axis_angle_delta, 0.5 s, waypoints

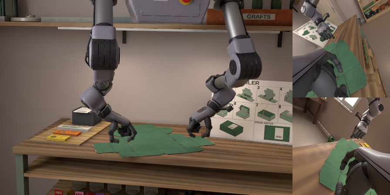R 110 -173 46, -1 10 -99, -11 99 10, 17, tips 15 24 108, 23 68 109, 5 44 74, -11 40 66, -27 38 59. L 73 146 46, 2 -11 -99, -18 98 -11, 17, tips 15 -24 108, 23 -68 110, 5 -43 74, -11 -40 66, -27 -38 60. Base. Camera -1402 272 495, 97 -14 -18, -14 -99 2

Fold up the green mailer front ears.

right position: -0.5 -0.6 -4.5; gripper: 1.6; thumb: 0.0 0.0 0.0; index: 0.0 0.0 0.0; middle: 0.0 0.0 0.0; ring: 0.0 0.0 -0.1; little: 0.0 0.0 0.0
left position: -0.6 0.5 -4.6; gripper: 1.7; thumb: 0.0 0.0 0.0; index: 0.0 0.0 0.0; middle: 0.0 0.0 0.1; ring: 0.0 0.0 0.0; little: 0.0 0.0 0.0
base: 0.0 0.0 0.0
